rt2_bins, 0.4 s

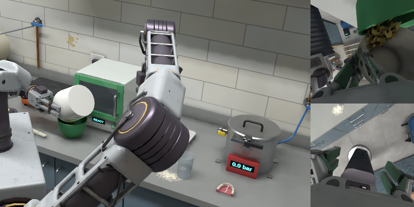R 426 64 402, 0 0 -100, 0 -100 0, 112. L 268 669 146, 53 -84 -15, 84 54 -2, 10. Camera 20 -925 929, 35 84 -42, 93 -35 8

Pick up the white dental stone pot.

0 128 128 128 128 128 128 0 123 136 126 101 112 129 254
